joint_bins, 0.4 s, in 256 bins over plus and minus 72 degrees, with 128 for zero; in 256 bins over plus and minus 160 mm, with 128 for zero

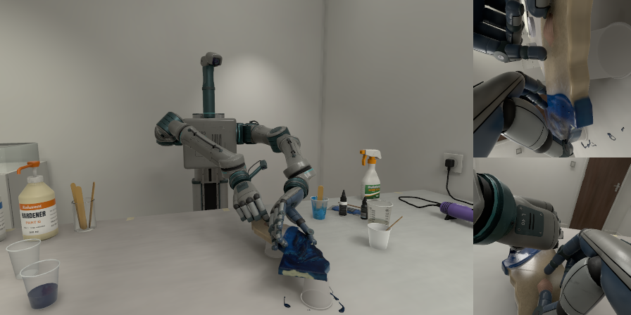R joints 103 -7 47 53 55 34 -72, 745 132 77, 31 43 -85, 95 -23 23, 15, tips 17 18 107, 20 59 120, 6 36 87, -9 31 78, -19 32 71. L joints 90 19 61 33 -10 -24 -116, 846 178 72, 78 20 -59, -26 97 0, 70, tips 13 -11 126, 22 -105 119, 4 -89 124, -13 -106 119, -28 -102 98. Torso joints 685. Camera 1411 -28 342, -98 12 -13, 12 99 -1

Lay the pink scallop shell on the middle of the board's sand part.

139 137 128 146 124 131 134 37 128 128 128 128 125 128 128 128 128 128 128 128 128 128 128 128 128 128 128 128 128 128 153 128 128 128 128 128 128 128 128 128 128 128 128 128 128 128 128
